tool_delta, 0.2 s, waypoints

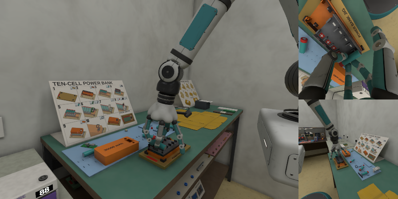R 36 238 501, -14 99 3, -64 -7 -77, 17, tips 0 -16 147, 89 -29 145, 10 13 146, -9 13 146, -89 -29 145. Base. Camera 305, 1 16 99, 100 -3 0

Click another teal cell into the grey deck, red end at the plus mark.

R500500502500506500485t500509496i500500500m499493497r501493497l499500500 B500500500
